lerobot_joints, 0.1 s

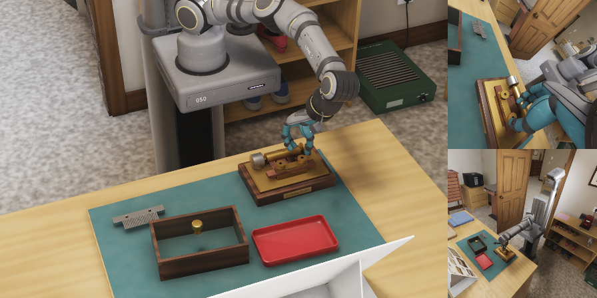R joints 144 -67 125 48 33 108 147, 525 83 128, 12 4 -99, -86 -50 -12, 29, tips 13 19 105, 20 60 105, 5 61 105. Torso joints 558. Base. Camera 1693 -472 1221, -73 23 -65, 33 94 -3
{"j1.pos": 143.7, "j2.pos": -66.7, "j3.pos": 124.5, "j4.pos": 48.3, "j5.pos": 32.6, "j6.pos": 107.6, "j7.pos": 146.8, "grip.pos": 36, "thumb_x.pos": 13.1, "thumb_y.pos": 18.6, "thumb_z.pos": 104.5, "index_x.pos": 20.2, "index_y.pos": 60.5, "index_z.pos": 105.3, "middle_x.pos": 5.3, "middle_y.pos": 60.5, "middle_z.pos": 105.1, "t1.pos": 557.6, "forward.pos": 0.0, "left.pos": 0.0, "turn_left.pos": 0.0}

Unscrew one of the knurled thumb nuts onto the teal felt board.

{"j1.pos": 143.3, "j2.pos": -67.7, "j3.pos": 124.4, "j4.pos": 48.0, "j5.pos": 35.0, "j6.pos": 108.3, "j7.pos": 148.3, "grip.pos": 37, "thumb_x.pos": 13.1, "thumb_y.pos": 18.2, "thumb_z.pos": 104.5, "index_x.pos": 20.2, "index_y.pos": 60.4, "index_z.pos": 105.4, "middle_x.pos": 5.2, "middle_y.pos": 60.4, "middle_z.pos": 105.1, "t1.pos": 557.8, "forward.pos": 0.0, "left.pos": 0.0, "turn_left.pos": 0.0}
